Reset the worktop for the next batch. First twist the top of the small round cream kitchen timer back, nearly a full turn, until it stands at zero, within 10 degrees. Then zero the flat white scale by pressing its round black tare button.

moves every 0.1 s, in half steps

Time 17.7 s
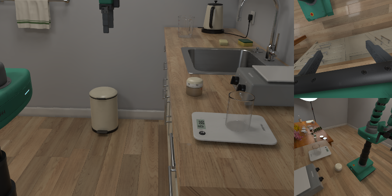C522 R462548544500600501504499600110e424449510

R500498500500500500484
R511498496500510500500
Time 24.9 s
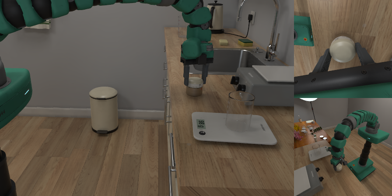C522 R546592508500600500593500536061e492507489

R498516498500416502500
R498516498500416502500
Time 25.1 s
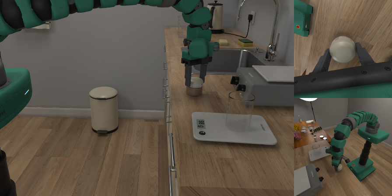C522 R546592508500600500579500562061e492508487

R498516498500416500500
R498514498500416500500
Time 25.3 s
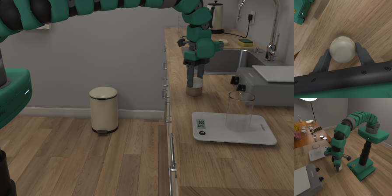C522 R546592508500600500556500583061e492510486

R498514498500418502500
R498514498498416502500
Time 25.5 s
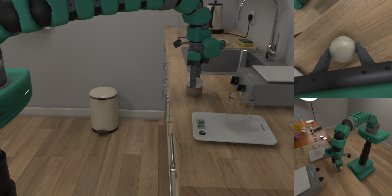C522 R546592508500600500530500595061e493512484

R498512498500414500500
R498514500500414500500
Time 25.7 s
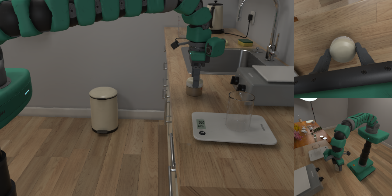C522 R546592508500600500507500600061e493515483

R498512500500418500500
R498512500500418500500
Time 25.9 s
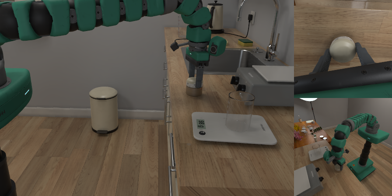C522 R546592508500600499471501596061e493518482

R498512500500416500500
R498514500500416500500
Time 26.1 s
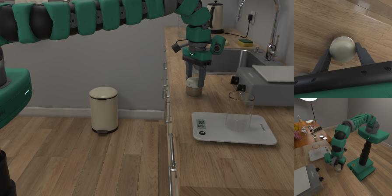C522 R546592508501600499444501583061e493520481

R498514500500428502500
R498512500500452502500
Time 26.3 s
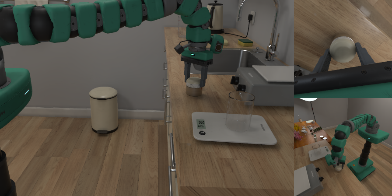C522 R546592508501600499426501567061e493521481

R498512500500466502500
R498514500500472502500
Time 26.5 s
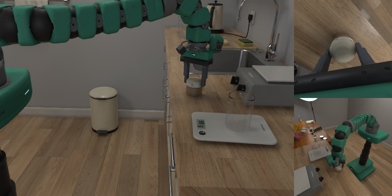C522 R546592508501600499419501559061e492522481

R498514500500472502500
R498514500500472502500
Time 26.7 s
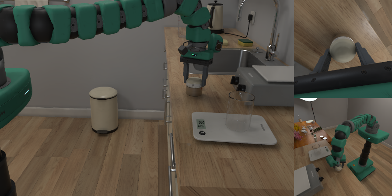C522 R546592508501600499414501551061e492522481

R498516500500472502500
R498516500500472502500
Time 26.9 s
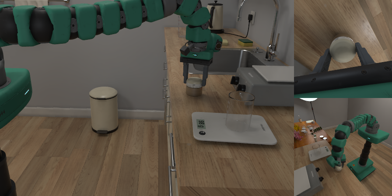C522 R546592508501600499410501544061e492522481

R498516500500460502500
R498516500500438502500
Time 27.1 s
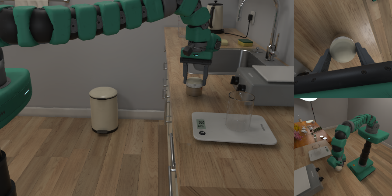C522 R546592508501600500404501527061e492522481

R498516500500422502500
R498516500500416502500
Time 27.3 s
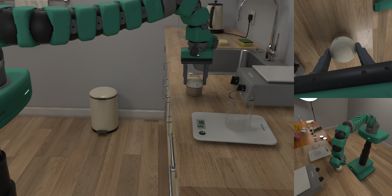C522 R546592508501600500400501498061e492523481

R498516500500416502500
R498516500500416502500
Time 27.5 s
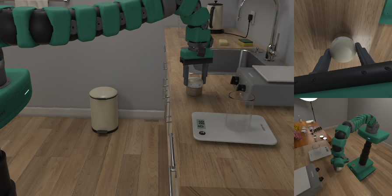C522 R546592508502600500405502468061e492523480

R500516500500416502500
R500516500501416504500
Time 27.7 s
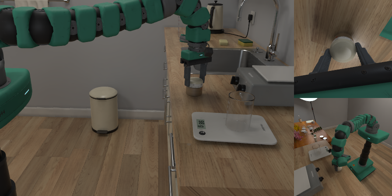C522 R546592508501600500419501442061e492523480

R500514500500416502500
R500514500500416502500
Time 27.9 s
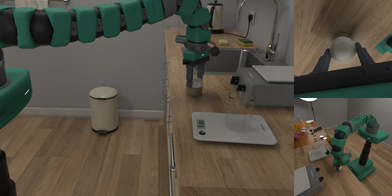C522 R546592508501600501440501420061e493524480

R500514502500416500500
R500514502500420500500
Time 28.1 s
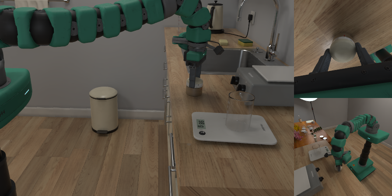C522 R546592508501600501466501406061e493524480

R500514502500424502500
R500514502500434502500
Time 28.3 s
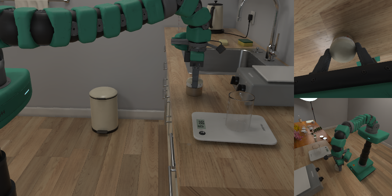C522 R546592508500600500491500400061e493524480

R500514502500450500500
R500512502500464500500
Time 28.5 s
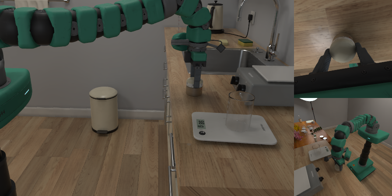C522 R546592508500600500507500400061e493524480

R500512502500476500500
R498512500500486500500
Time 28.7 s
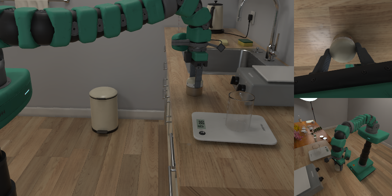C522 R546592509500600500514500401061e493524480

R500498500500506500500
hold
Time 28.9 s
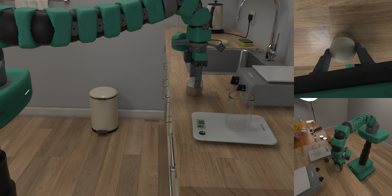C522 R546592509500600501511501401061e493524480

hold
hold
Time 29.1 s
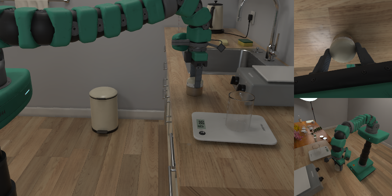C522 R546592509500600501511500401061e493524480

hold
R498498498500500500530
hold
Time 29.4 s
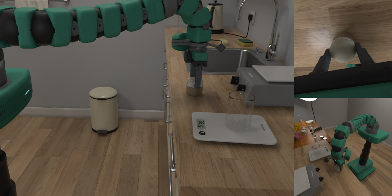C522 R546592509500600501511501401061e493524480

hold
hold
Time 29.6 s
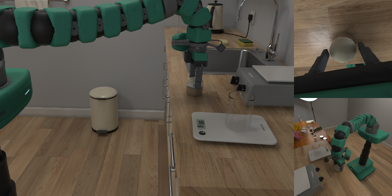C522 R546592508500600501510500401089e493524480

hold
hold
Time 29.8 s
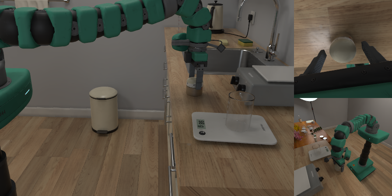C522 R546592508500600501510500401091e493524480

R500490502500504500500
R500472500500518500500e501460504
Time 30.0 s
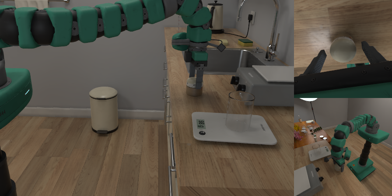C522 R546591509500600501508501400091e493523480

R497448493500538500500e496424501
R490422469498562500500
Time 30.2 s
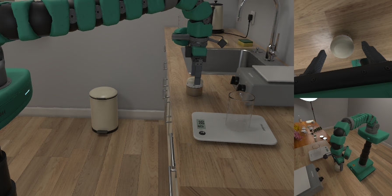C522 R546585508500600501492501400091e492516480

R486418450498572500500
R484440428500574500500
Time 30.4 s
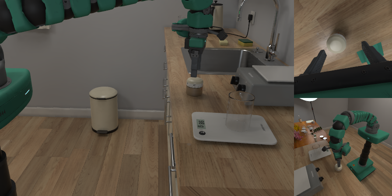C522 R545577501501600500465500406091e490506478

R483464418500568502500
R479478410498568502500
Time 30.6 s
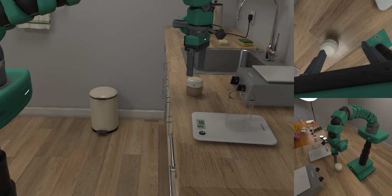C522 R543575492500600501444501417091e488497474

R479486400498576500500
R473492387498584500500
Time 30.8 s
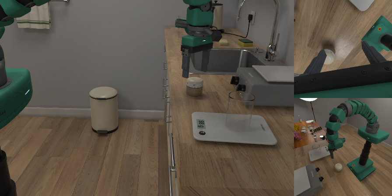C522 R541574485500600501427501431091e485490471

R473494377498590500500
R472494373498594500500
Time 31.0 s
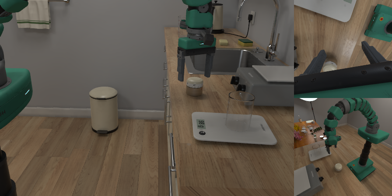C522 R538574469500600501406501466091e483485465

R469498369498596500500
R472498371496594501500
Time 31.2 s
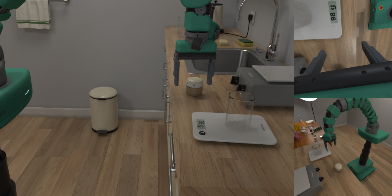C522 R535573456501600502400501500091e481481458

R474500371496594503500
R478508370498596502500
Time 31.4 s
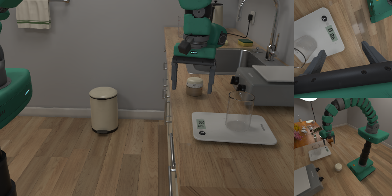C522 R532574442500600501406499534091e479480450

R493528377498596500500
R511550398496588501500
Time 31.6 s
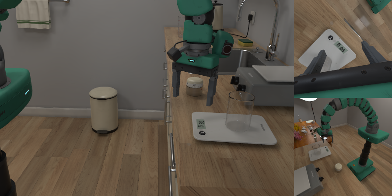C522 R532577430500600501423499564091e479481441

R529566436496562501500
R536566473498534498500
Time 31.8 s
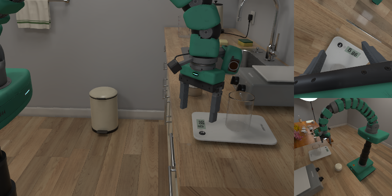C522 R535584424499600501437499578091e483487435

R530550498498512498500
R523532504
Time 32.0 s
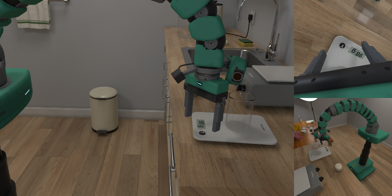C522 R538589424499600501440499580091e486493434

R513512506
hold
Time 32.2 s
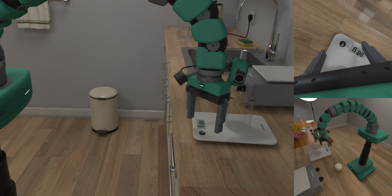C522 R539590425500600500440500580091e487495434

R498500500
hold
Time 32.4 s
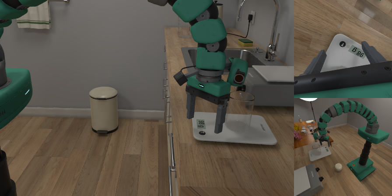C522 R539591425500600500440500580091e487495434

R498500500500500500460
R498502500500500500460
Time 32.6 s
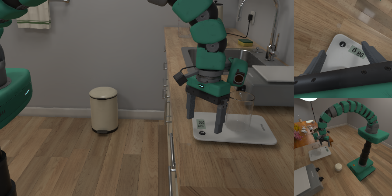C522 R539591425500600500440500580091e487495434

R498506498500500500460
R498508498500500500460
